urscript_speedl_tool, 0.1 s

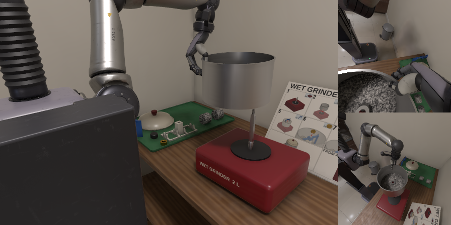R 101 157 726, 39 87 -31, -81 48 32, 1, tips 13 38 101, 18 50 106, 6 53 107, -11 50 103. Base. Camera 532, -2 38 93, 100 6 0

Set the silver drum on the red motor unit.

speedl(in_tool([-0.005, 0.002, -0.002, 0.06, 0.04, -0.01]), a=5)
rq_move(255)
set_thumb([0.000, 0.000, 0.000])
set_index([0.000, 0.000, 0.000])
set_middle([0.000, 0.000, 0.000])
set_ring([0.000, 0.000, 0.000])
set_base([-0.123, 0.046, -0.01])
